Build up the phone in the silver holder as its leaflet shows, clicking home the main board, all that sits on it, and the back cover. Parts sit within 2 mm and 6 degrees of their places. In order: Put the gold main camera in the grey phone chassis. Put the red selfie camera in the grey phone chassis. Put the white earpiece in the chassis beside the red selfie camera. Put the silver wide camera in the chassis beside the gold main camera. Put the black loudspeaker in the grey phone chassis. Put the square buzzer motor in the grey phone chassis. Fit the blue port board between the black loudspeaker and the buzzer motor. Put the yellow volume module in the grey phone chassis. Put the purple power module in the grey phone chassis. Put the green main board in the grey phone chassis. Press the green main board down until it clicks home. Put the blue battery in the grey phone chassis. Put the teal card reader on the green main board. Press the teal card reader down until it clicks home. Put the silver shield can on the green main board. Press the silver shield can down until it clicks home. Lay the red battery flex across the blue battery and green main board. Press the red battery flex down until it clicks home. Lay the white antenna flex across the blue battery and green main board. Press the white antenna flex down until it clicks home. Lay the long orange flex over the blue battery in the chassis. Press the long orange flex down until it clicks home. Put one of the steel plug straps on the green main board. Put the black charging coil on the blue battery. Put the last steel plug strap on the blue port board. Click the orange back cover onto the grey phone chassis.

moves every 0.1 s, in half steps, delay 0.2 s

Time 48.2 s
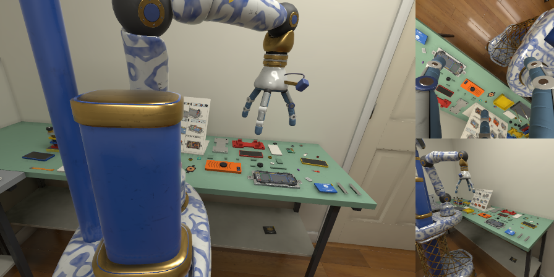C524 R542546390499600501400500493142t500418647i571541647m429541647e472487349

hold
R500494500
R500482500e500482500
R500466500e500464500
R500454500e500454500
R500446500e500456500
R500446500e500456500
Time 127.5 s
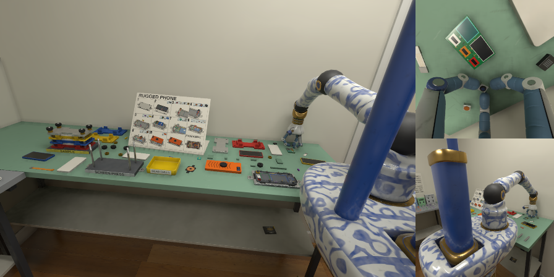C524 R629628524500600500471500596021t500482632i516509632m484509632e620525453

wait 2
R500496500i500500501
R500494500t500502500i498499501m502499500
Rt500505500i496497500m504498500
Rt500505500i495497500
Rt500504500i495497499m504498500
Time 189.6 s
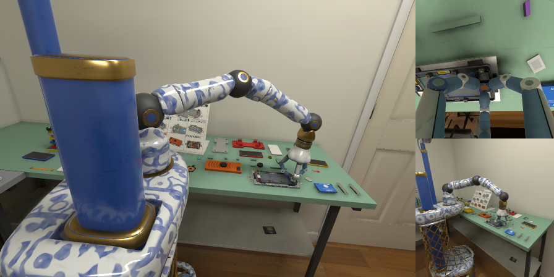C524 R594623436488599498572507431019t500482632i515508633m484508633e527528434

Rt500497500i503501500m497502500
Rt500497500i503501500
Ri502501500m498501500
hold
hold
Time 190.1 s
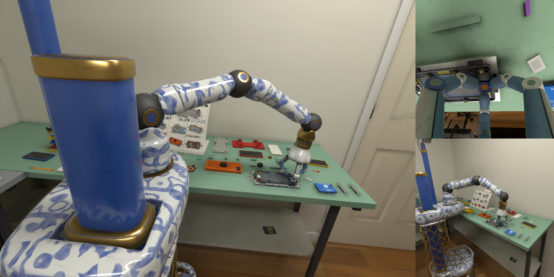C524 R594623436488599498572507431026t500478632i517509633m482510632e527528434

hold
R500496500
R500492500
R500490500500500498500t500505500i496498499m503499500
R498494498501500492500t500506500i495498499m504498500
R498498498503500488500i495498500m504498500
R496498500503500486500t500504500i496498500m504498500
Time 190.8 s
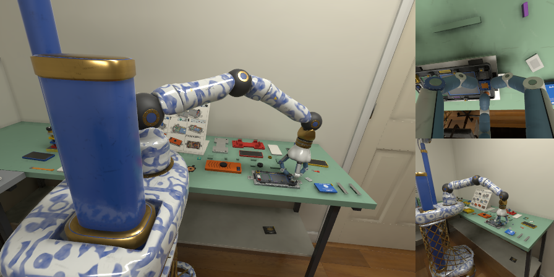C524 R594622436489599498572507431025t500479632i517509633m482510632e526527434

R498500500501500486500t500503500i496498500m504498500
R498500498t500504500i496498500m504498500
Rt500504500i496498500m504498500
R500500500t500504500i496497500m504497500
R500502500t500504500i496497500m504497500
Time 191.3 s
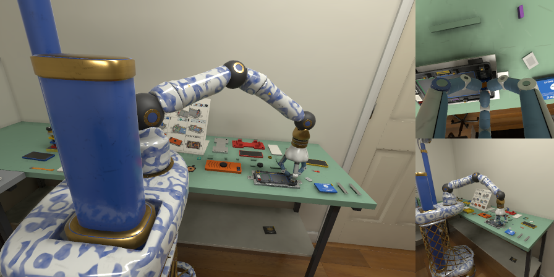C524 R594622436500600500572500430011t500486632i511506632m488507633e523521437

R500506500t500504500i496497500m504497500
R500508500t500504500i496498500m505498500
R500508500i499500499m502499499
R500508500t500503498i495498497m504498497
Ri495497497m504498497
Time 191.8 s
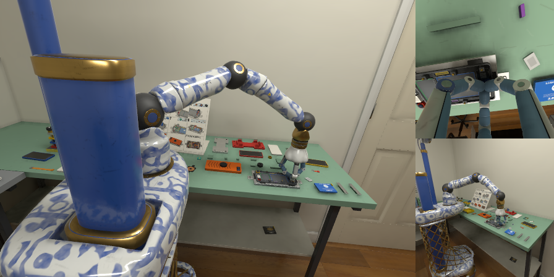C524 R594623436500600500572500430000t500492633i506503634m493504634e523522438

Rt500504498i493496496m506497496
R500502500t500506496i491495493m509495493
R500498500
R500494500t500500498i497499496m503499496
R498488500t500491500i506504499m494504499
R498488500t500487501i512507500m489507500
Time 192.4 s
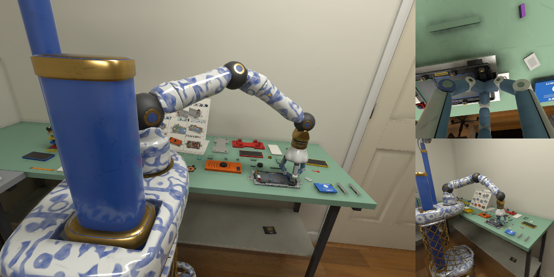C524 R594623436500600500572500430000t500493632i506503633m493504633e523522437

R500492500t500489501
hold
Rt500498500
Ri501501500
R500500498496496500500t500498500i501501500m499501500
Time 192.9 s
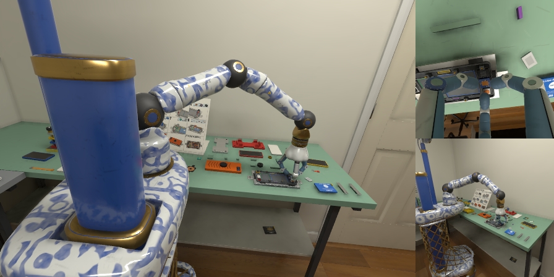C524 R594621436500600500572500430025t500480632i518510633m482510633e522521437

R499496494472480504500
R501492490452466506500t500499500
R502494496462474505500
hold
hold
R500500500498500500500
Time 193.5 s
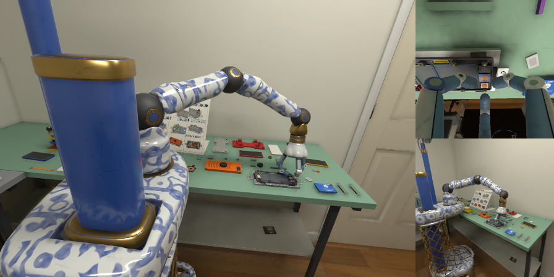C524 R594620434498597477583488445028t500478633i519511633m481511633e520527443

hold
hold
hold
R498502500
R498504498
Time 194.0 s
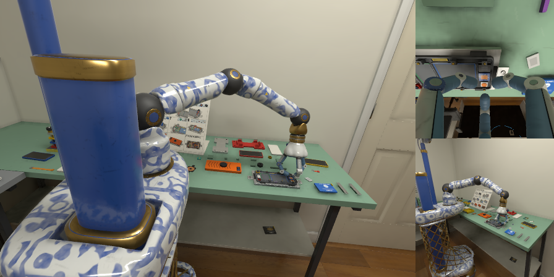C524 R594620433498597475583488446028t500478633i519511633m481511633e520528443

R498506500
R500506500
R500506500
R500506500
R500506500
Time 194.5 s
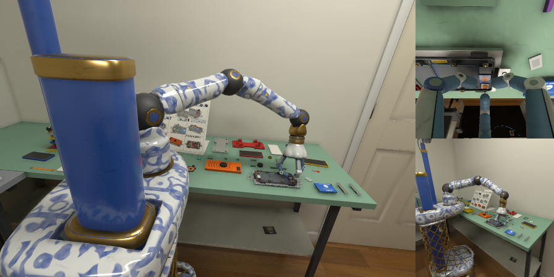C524 R594622433498597475583488446028t500478633i519511633m481511633e521529443

R500506500
R500506500
R500506500
hold
R500498500
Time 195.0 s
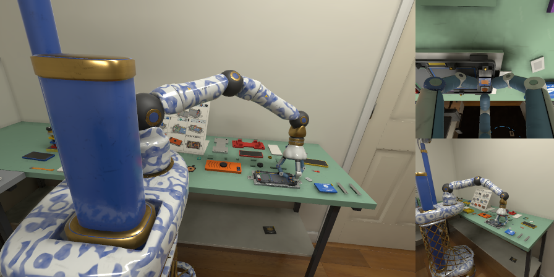C524 R594623433498597475583488446028t500478633i518511632m481511633e521530443

Ri501500501
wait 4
R500502498
Rt500503500i497499500m502498500
Rt500505500i496498500m504497500
Rt500505500i496498500m504497500
R498500500t500499500i500499500m501500500
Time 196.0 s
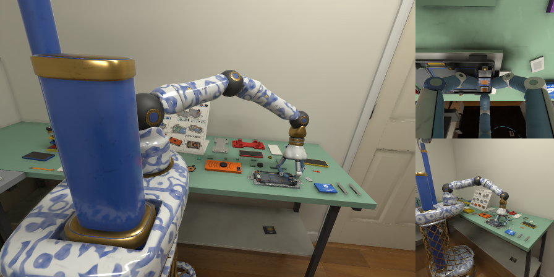C524 R594623433498597475583487446027t500479633i518510632m482511633e521530443

Rt500501498i497497498m502499498
Rt500502498m502499498
hold
hold
R500498500
